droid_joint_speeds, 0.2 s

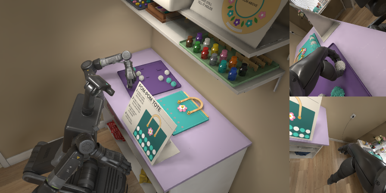R joints 57 111 17 123 118 -94 37, 319 -345 1044, 0 0 -100, 100 0 0, 96, tips 15 -12 123, 21 106 124, 4 106 125, -13 107 122, -28 104 102. L joints 112 115 -79 108 129 -97 -73, 277 481 837, 0 0 -100, -29 96 0, 28, tips 15 -26 124, 24 -68 125, 6 -69 125, -10 -40 61, -21 -40 55. Torso joints 101. Base. Camera 514 -955 2060, -6 73 -68, 100 6 -3

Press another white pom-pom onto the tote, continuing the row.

[0.00, 0.00, 0.00, 0.00, 0.00, 0.00, 0.00, 0.00, 0.000, 0.000, 0.000, 0.000, 0.000, 0.000, 0.000, 0.000, 0.000, 0.000, 0.000, 0.000, 0.000, 0.000, 0.000, 0.00, 0.00, 0.00, 0.00, 0.00, 0.00, 0.00, 0.87, 0.003, -0.022, -0.012, -0.001, 0.011, -0.007, -0.003, 0.010, -0.006, 0.001, -0.005, -0.011, -0.001, 0.004, -0.005, 0.000, 0.000, 0.000, 0.00]
